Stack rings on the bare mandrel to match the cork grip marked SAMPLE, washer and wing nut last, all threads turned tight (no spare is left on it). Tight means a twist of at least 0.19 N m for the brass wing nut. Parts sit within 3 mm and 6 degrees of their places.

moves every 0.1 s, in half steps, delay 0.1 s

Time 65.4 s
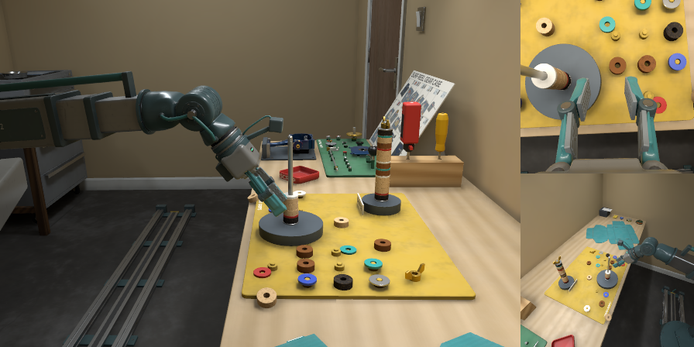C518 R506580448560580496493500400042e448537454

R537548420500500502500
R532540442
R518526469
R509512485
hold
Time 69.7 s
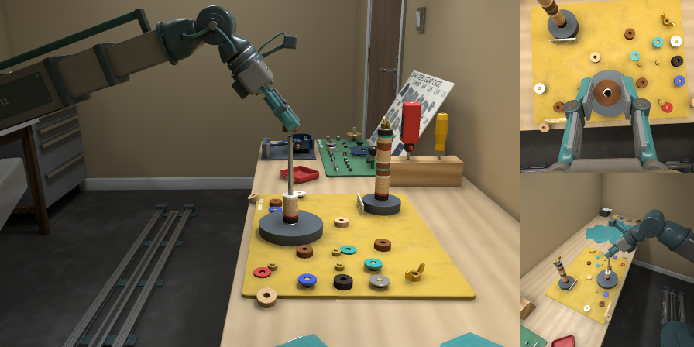C518 R512543472560580496493500400032e454505476

R500512500
R500514500
R498516500
R498520500
R498534500
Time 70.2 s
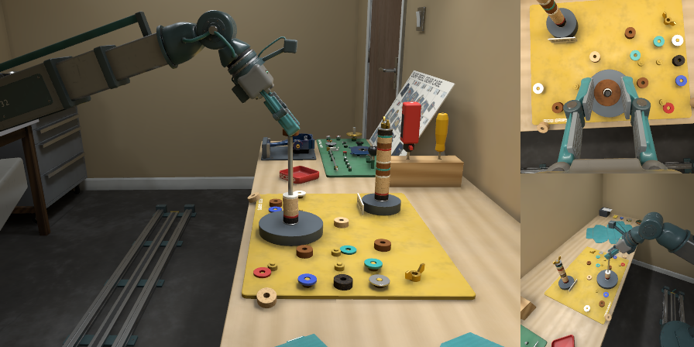C518 R512545472560580496493500400032e454507476

R500550500
R500576500
R500594500
R500608500
R500608500
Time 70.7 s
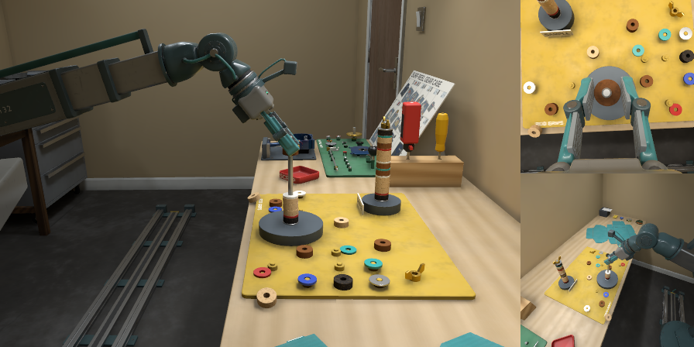C518 R512559472560580496493500400032e454521476

R500594500
R500576500
R500548500
R500524500500500500510
hold
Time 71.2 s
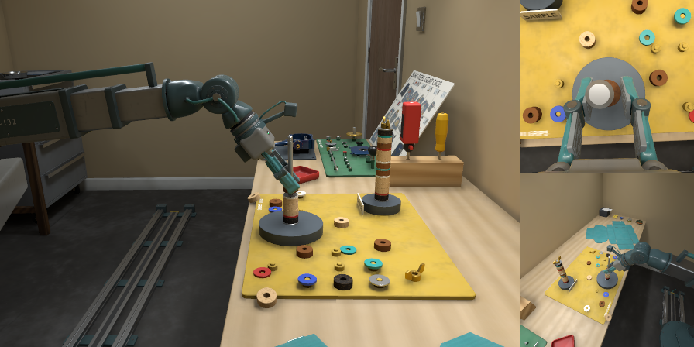C518 R512576472560580496493500400032e453533476

hold
hold
hold
hold
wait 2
R470492502
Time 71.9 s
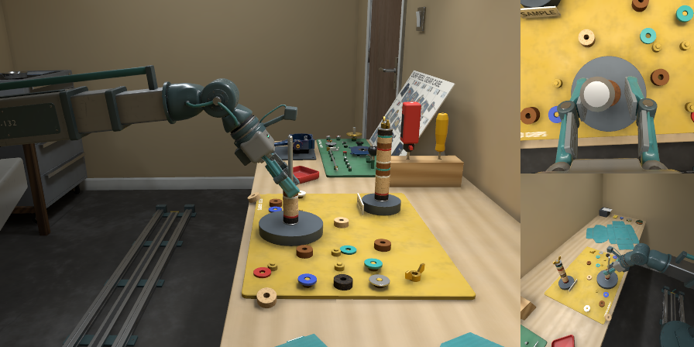C518 R512576472560580496493500400042e453533476

R444484497
R434478468500496500500
R450480431500494500500
R498498402500492500500
R544516396500492500500
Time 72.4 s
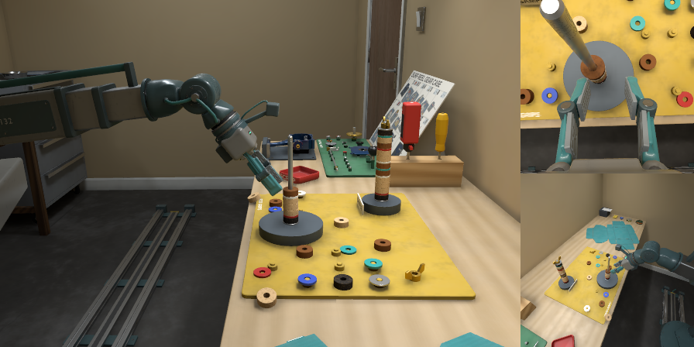C518 R503573464560580498496500400042e444531468

R587538415500492500500
R612550441500494500500
R620560463500494500500
R622560477
R605554486498496500500
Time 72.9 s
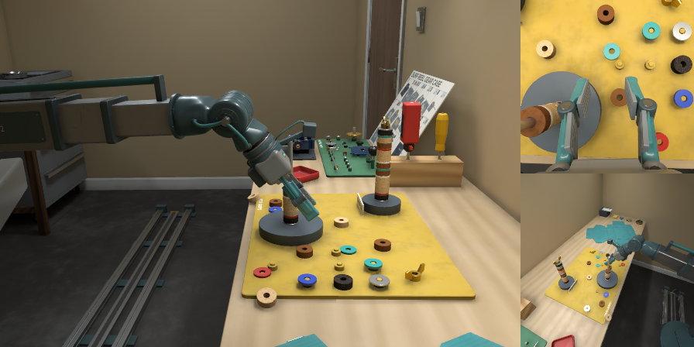C518 R524583451560580501501500400042e466539456

R581540491
R546524495
R522510497
hold
hold
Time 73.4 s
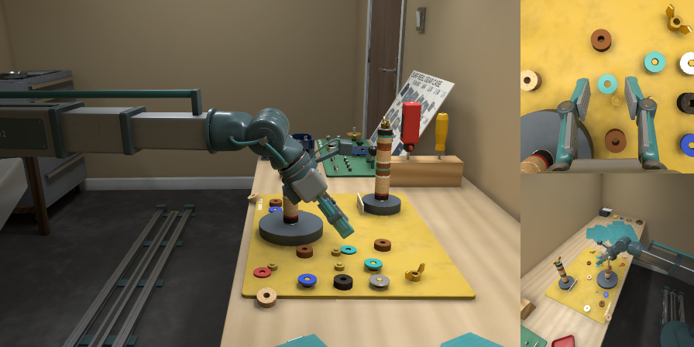C518 R535589449560580501502500400042e477543454

hold
R506512500
R514526501
R520544501
R522552501
R514544501
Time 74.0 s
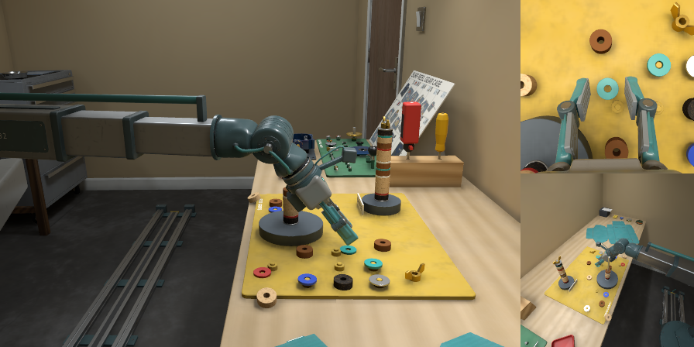C518 R538594450560580501502500400042e479548454

R508530500
R502516500
R500508500
hold
R500502500500500500482
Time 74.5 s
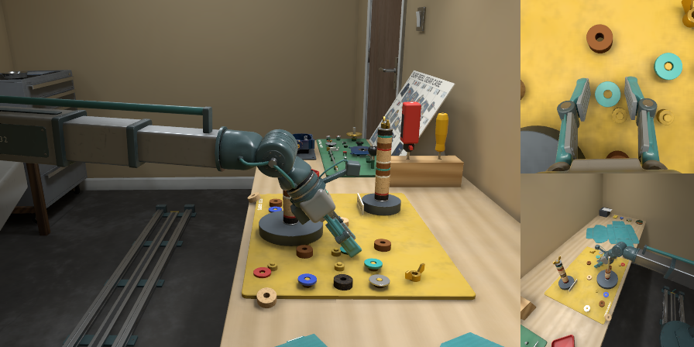C518 R539599450560580501502500400042e480552454

hold
hold
hold
hold
hold
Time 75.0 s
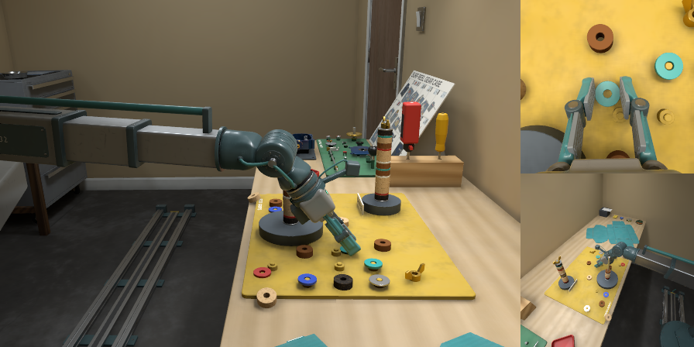C518 R539598450560580501502500400029e480552454

R502502500500500500492
hold
hold
R500480500
R496454502
R483416509
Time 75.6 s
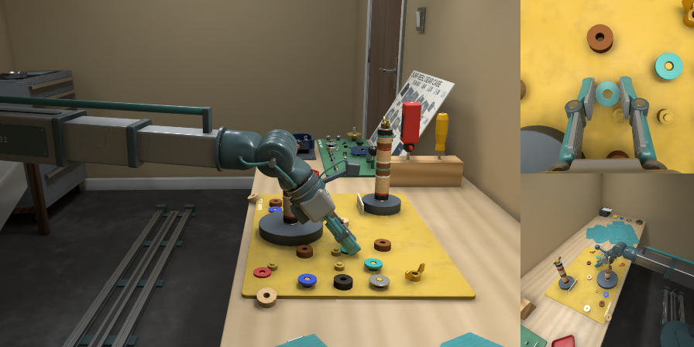C518 R539597450560580501502500400029e480549454

R469392518
R458376526
R452372529
R450370529
R448372529
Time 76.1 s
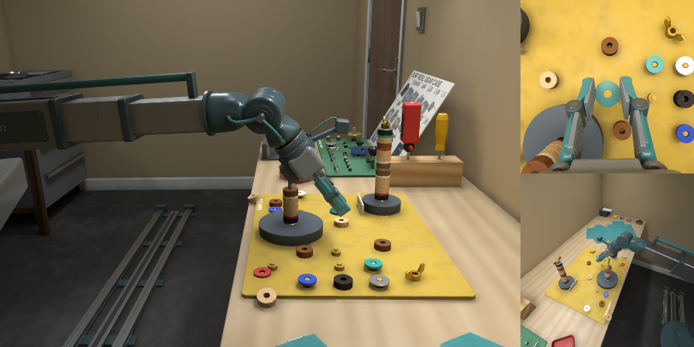C518 R532574454560580501502500400029e472528459

R446374535
R443378543500502500500
R438392556500506500500
R436412568500510500500
R442444569500512500500
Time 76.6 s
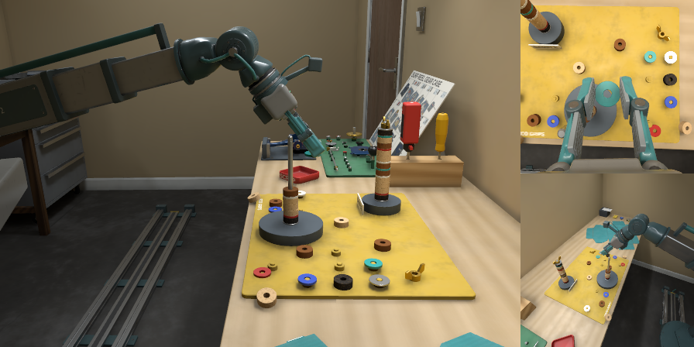C518 R520548463560580500500500400029e460508468

R454472559500512500500
R474492536
hold
R498500506
hold
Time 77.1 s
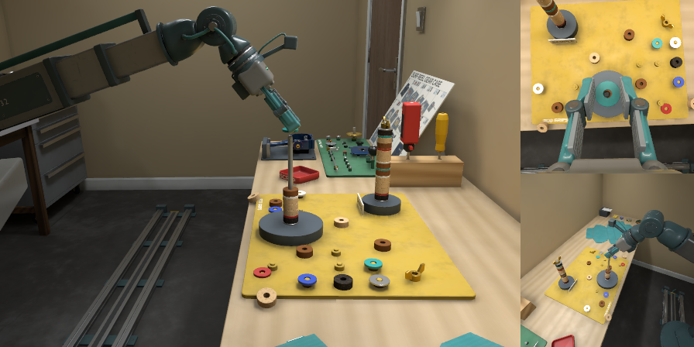C518 R512543472560580496494500400029e454505476

hold
hold
R500504500
R500508500
R500512500
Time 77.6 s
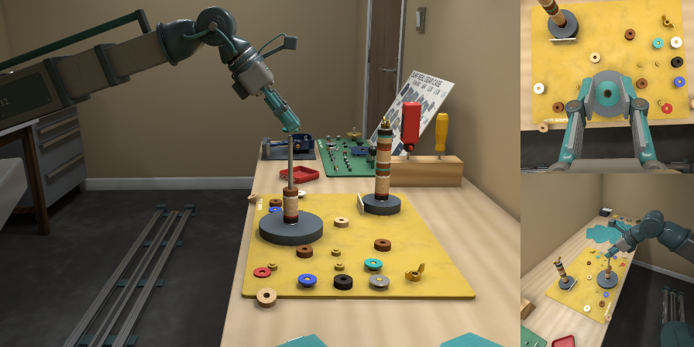C518 R512544472560580496494500400029e454505476

R500514500
R500516500
R500520500
R498534500
R498550500
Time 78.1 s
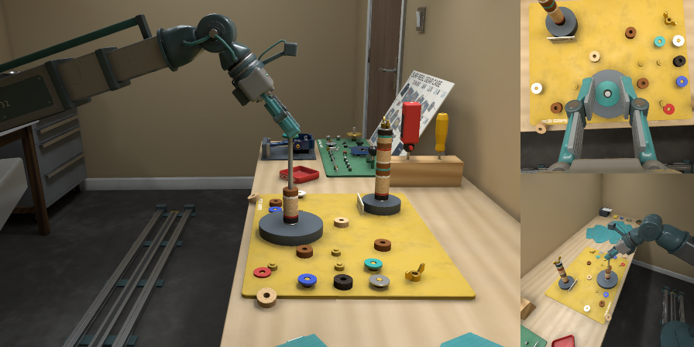C518 R512548472560580496494500400029e454509476

R498568500
R500582500
R500590500
R500592500
R500582500
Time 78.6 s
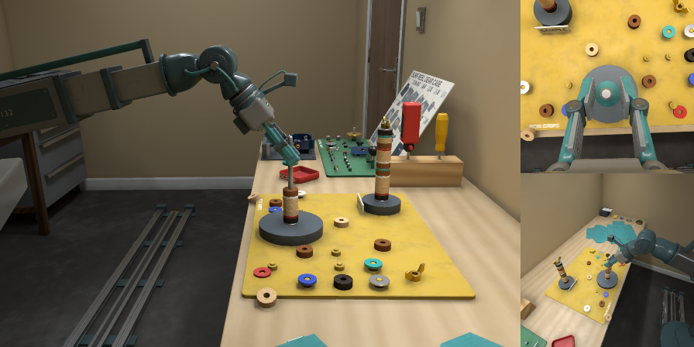C518 R512564472560580496494500400029e454523476

R500568500
R500546500
R500524500500502500513
hold
hold
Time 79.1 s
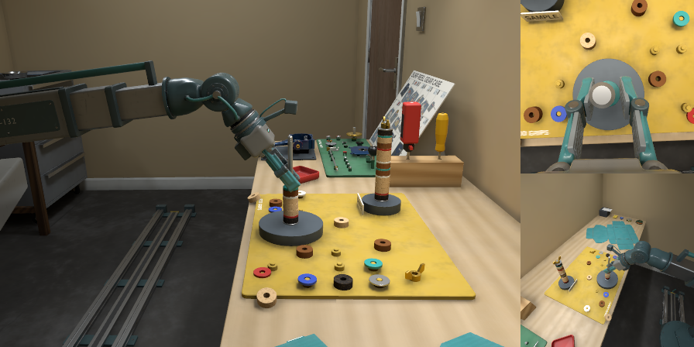C518 R512574472560580496493500400031e453531476

hold
hold
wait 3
R476494503
R453490507
R434494528
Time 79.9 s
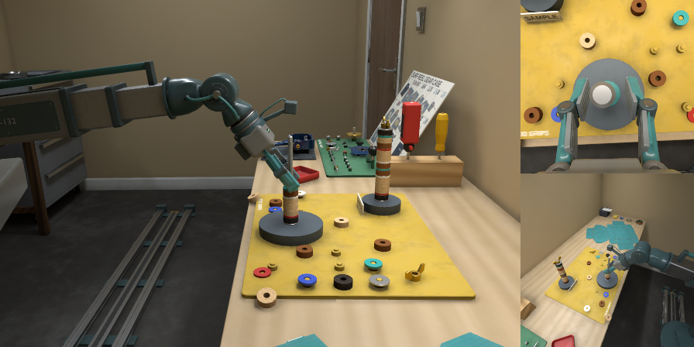C518 R511573472560580495493500400042e451530477

R437504554
R455522583
R474536603
R487546611
R495550614
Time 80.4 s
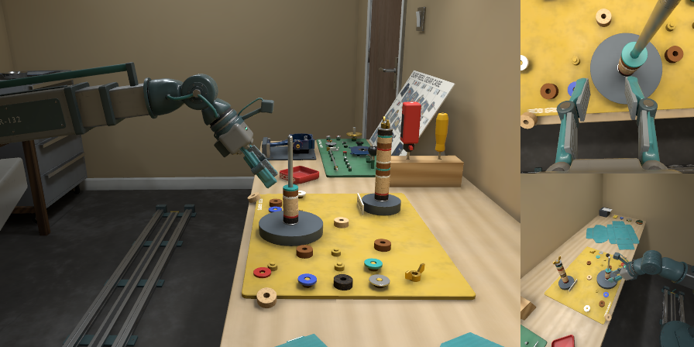C518 R501576486560580495493500400042e441534490

R499552612
R506550607
R507544589
R508532567
R506520538
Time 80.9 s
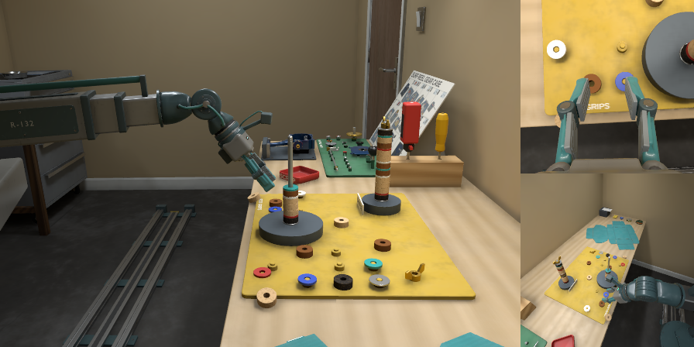C518 R501586508560580495493499400042e442542507

hold
hold
hold
R510520499
R520540499
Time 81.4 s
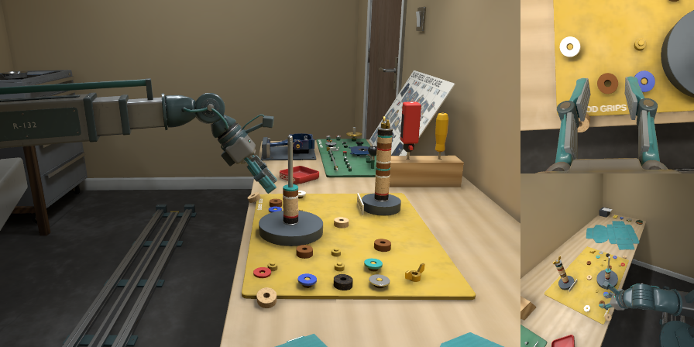C518 R502589512560580495493500400042e443543509

R524556497
R520556499
R510538499
hold
hold
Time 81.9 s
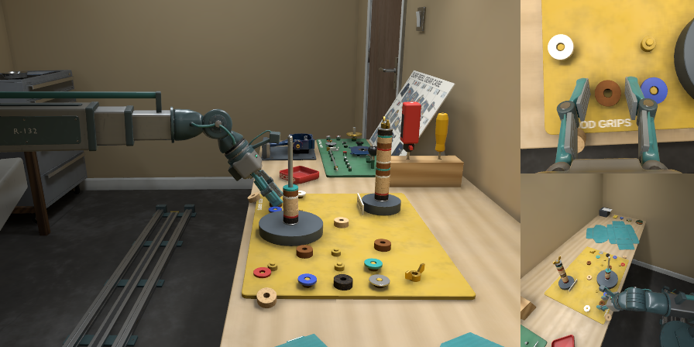C518 R506598511560580495493500400042e447551509

R498500500500500500482
hold
hold
R500500500
hold
hold
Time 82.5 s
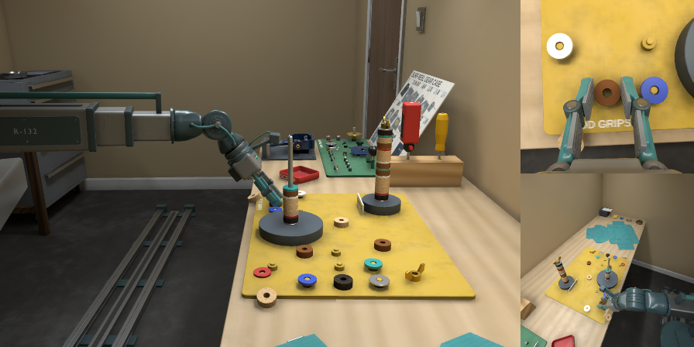C518 R505598511560580495493500400032e447551509

hold
hold
R500500500500500500490
hold
hold
hold
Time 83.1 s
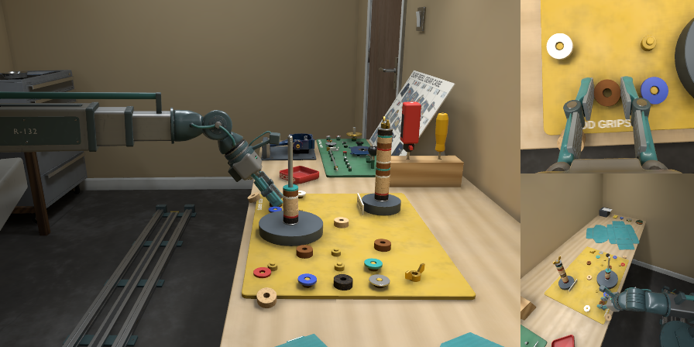C518 R505598511560580495493500400032e447551509

hold
R500482498
R500460496
R499428482
R498406468
R497394452
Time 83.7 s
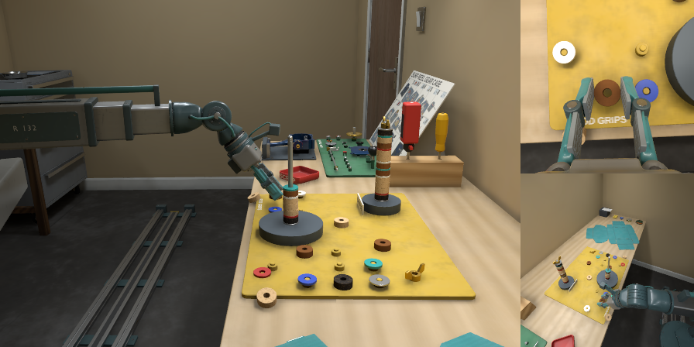C518 R505588509560580495493500400032e446543507

R497388444
R498386440500500500500
R498386438
R500386438
R502388436
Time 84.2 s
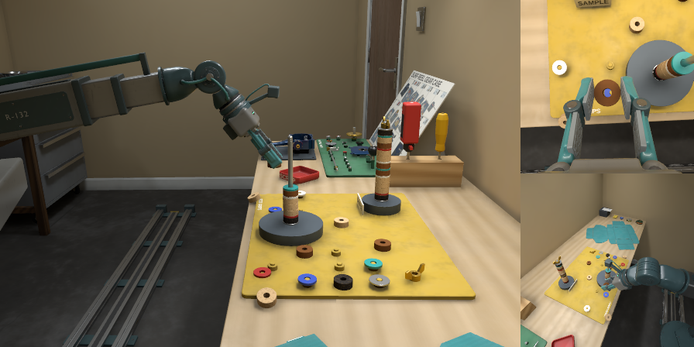C518 R505565497560580496493500400032e446523497

R506394430
R513402423
R525418413
R533438410
R537462420
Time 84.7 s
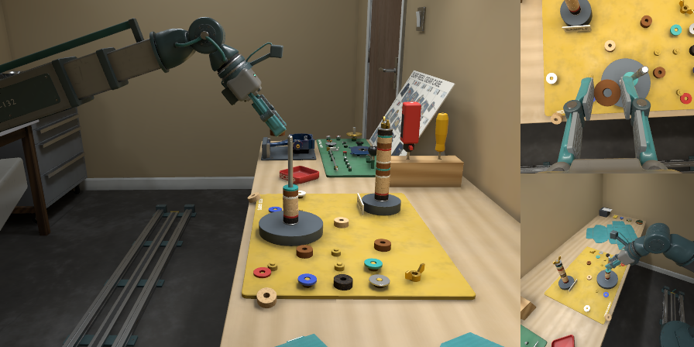C518 R508545480560580496493500400032e450507483

R532482438
R522494463
hold
hold
hold
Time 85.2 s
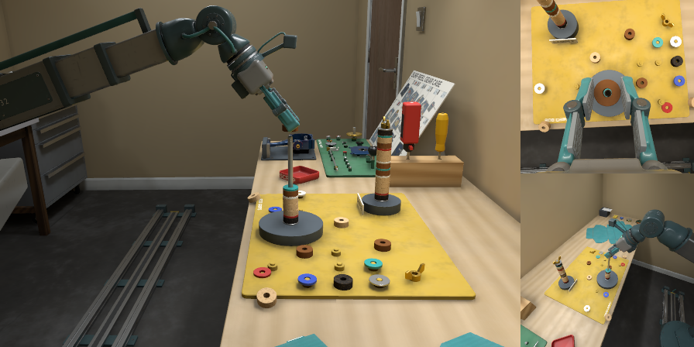C518 R512543472560580496493500400032e454505476

hold
R500506500502500500500
R500510500
R500514500504500498500
R500514500
R498514500
R500520500
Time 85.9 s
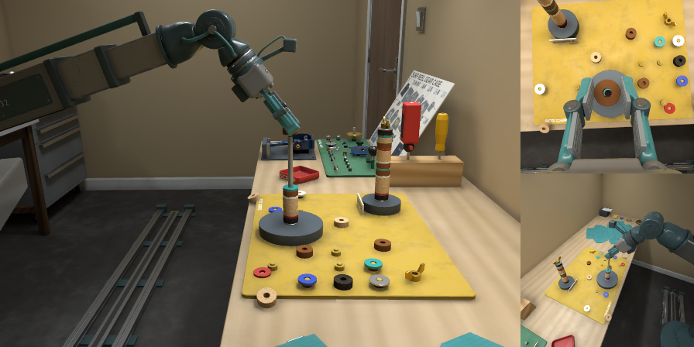C518 R512545472561579497493502400032e454507476

R500540500
R500564500
R500594500
R500612500
R500612500
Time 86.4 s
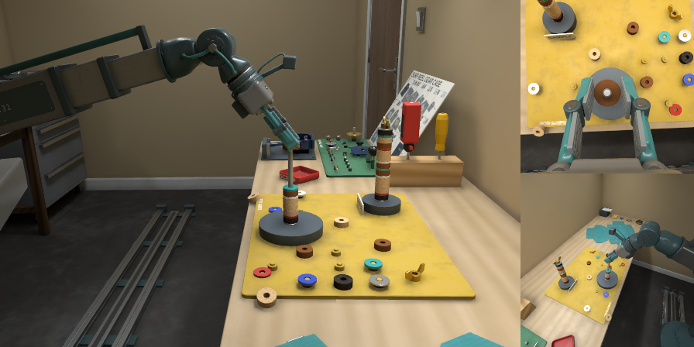C518 R512557472561579497493502400032e453519476

R500594500
R500562500
R498532500500500502510
hold
hold
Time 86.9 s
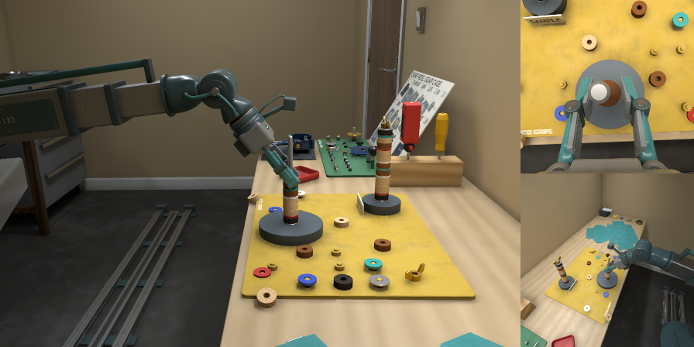C518 R512572472561580497493502400034e453530476

R500500500
hold
hold
R476492503
R449486509
R434486534
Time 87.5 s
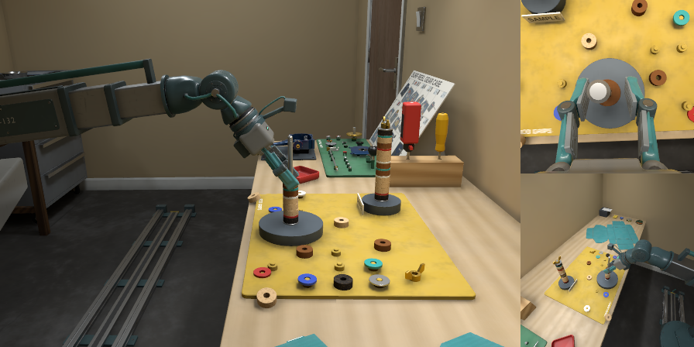C518 R511572472560580497493502400042e450529476

R440494565
R468510596498500500500
R495522616
R519534623
R533540624
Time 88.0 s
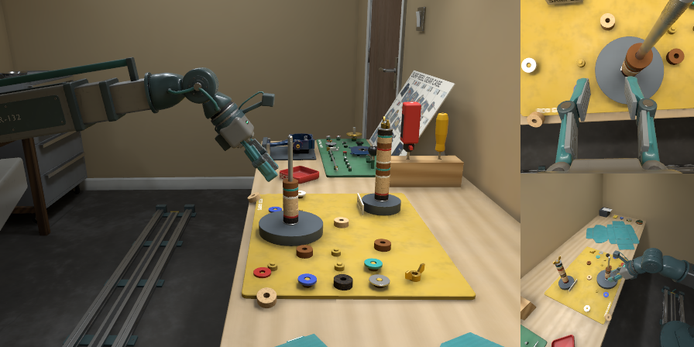C518 R502572489560580496493501400042e444531492

R543544621
R549546617500498500500
R551548611
R552546605
R543540589
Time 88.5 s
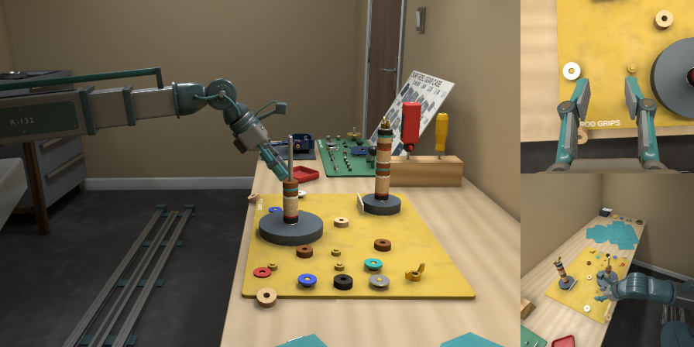C518 R512582513560580496493500400042e454539512

R534530570500500502500
R520518541
R509508521
hold
R500500500
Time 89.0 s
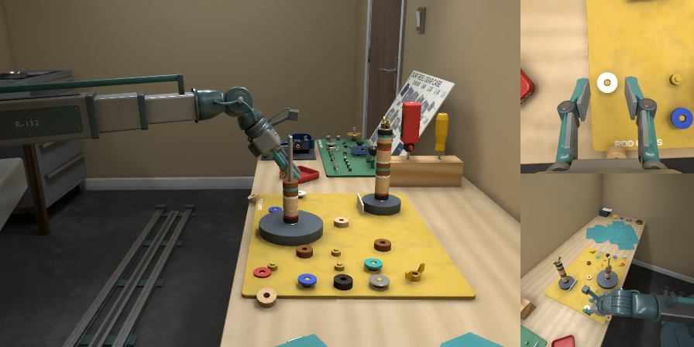C518 R517587525560580496493500400042e459542521

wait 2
R512520499
R522540497
R524556497
R518556499
R508538498
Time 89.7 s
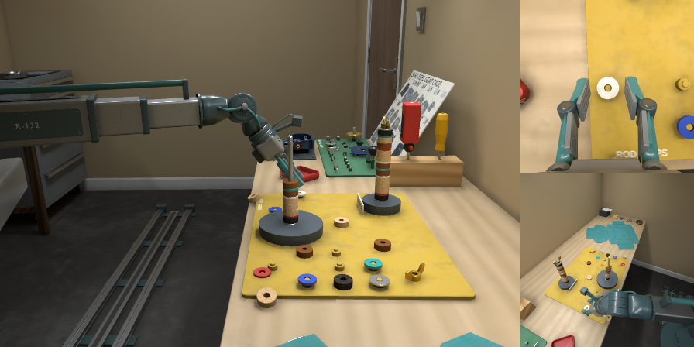C518 R520593524560580496493500400042e462548520

hold
R500506500
R500500500500500500482
hold
R500500500
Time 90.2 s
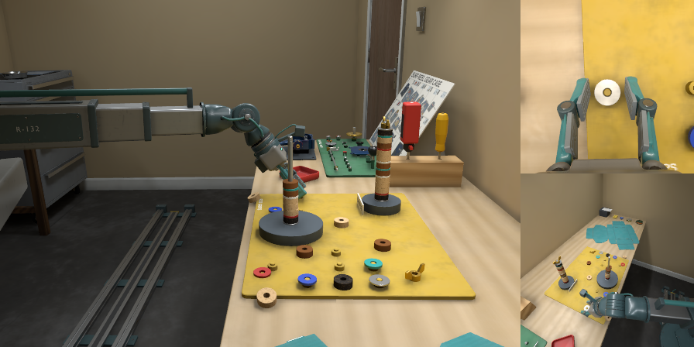C518 R521597524560580496493500400041e463550520

hold
hold
hold
hold
hold
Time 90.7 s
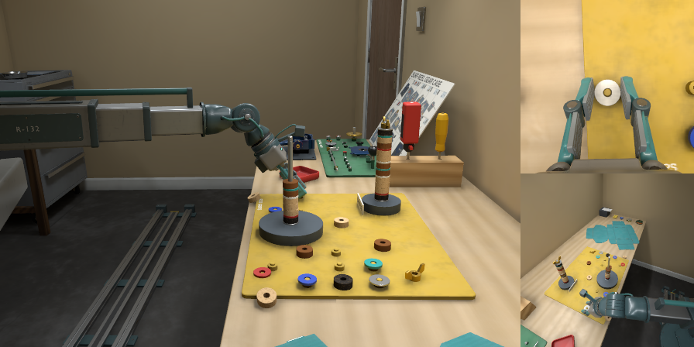C518 R521597524560580496493500400032e463550520

R500496500
R500488500
R498464496
R497440488
R492416465
R485404443
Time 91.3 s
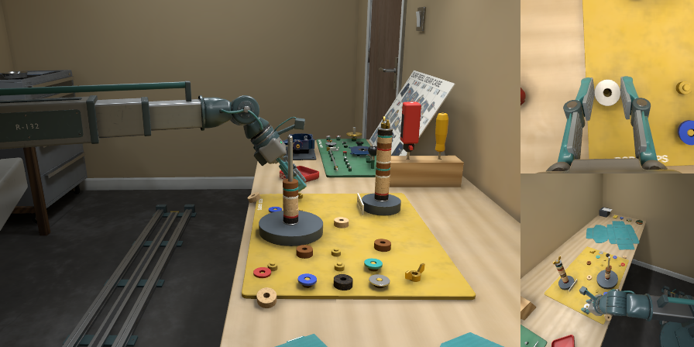C518 R520588522560580496493500400032e462543519

R480398427
R477396418
R479396417
R479396417
R479398417
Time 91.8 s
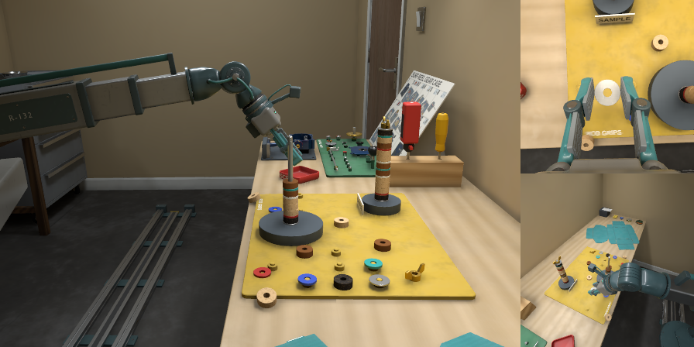C518 R516567506560580496493500400032e458525505

R479398415
R479402411
R482410405
R488428395
R493448391
